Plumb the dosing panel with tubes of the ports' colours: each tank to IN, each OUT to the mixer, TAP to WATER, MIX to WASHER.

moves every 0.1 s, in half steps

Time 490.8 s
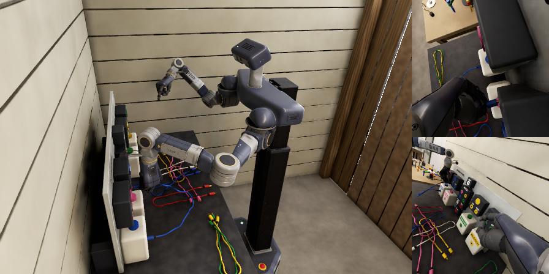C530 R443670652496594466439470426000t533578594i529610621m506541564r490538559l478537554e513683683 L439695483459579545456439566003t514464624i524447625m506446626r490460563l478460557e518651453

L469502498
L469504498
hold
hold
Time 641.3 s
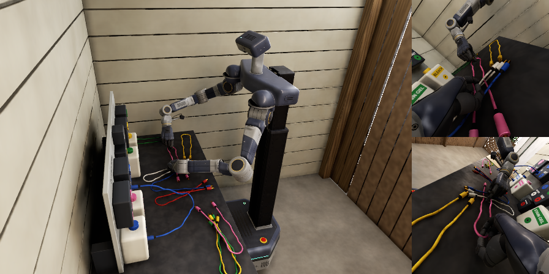C530 R450748639500600500518500402000t518545606i519561607m506545563r490543556l478542551e500691714 L466755579490596526536528411000t532422594i529390621m505460564r490462558l478462554e543692509

R492498528 L511500470e512494490
R493498529 L511500470
R493496529 L512498471
R492496528 L512498471
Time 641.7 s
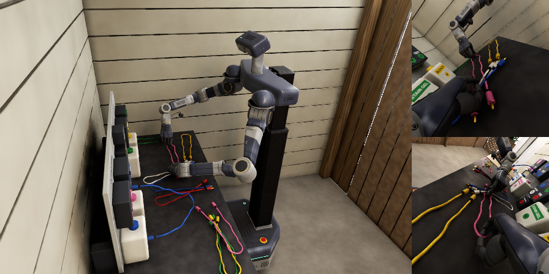C530 R448748645500600500518500402000t518545606i519561607m506545563r490543556l478542551e501690716 L468755573490596526536528411000t532422594i529389621m505460564r490462558l478462554e547692507

R492496528 L509500477
R494496526 L507500484
R495498522 L505498490i500502501
R497498515 Li500503501
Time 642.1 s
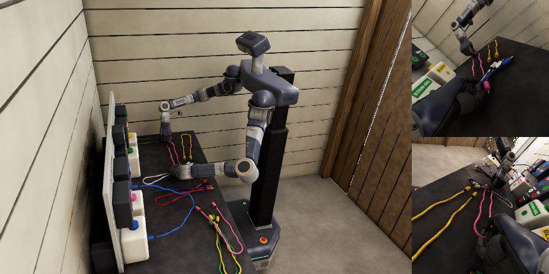C530 R447748651500600500518500402000t518545606i519561607m506545563r490543556l478542551e502689717 L469755570490596526536528411000t532422594i529388621m505460564r490462558l478462554e550692506

R499498508
hold
Li499504501
hold
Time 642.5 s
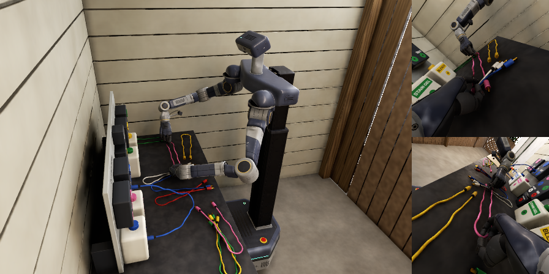C530 R446748651500600500518500402000t518545606i519561607m506545563r490543556l478542551e502689717 L469755570490596526536528411000t532422594i529390621m505460564r490462558l478462554e550692506

hold
R501498502 L503500495
R501498504 L505500488
R500498506 L507500481
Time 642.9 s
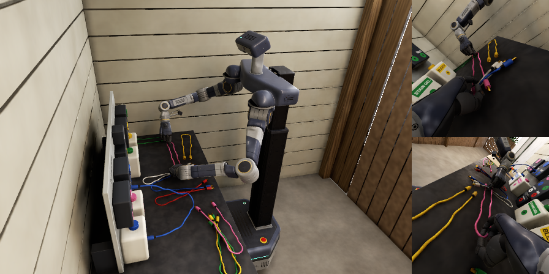C530 R446748651500600500518500402000t518545606i519561607m506545563r490543556l478542551e502689717 L469755568490596526536528411000t532422594i529388620m505460564r490462558l478462554e550692506

R499498508 L509500474
R499498511 L509500471i500507503e510494494
R498498513 L509498471
R498498510 L509500471i499508503
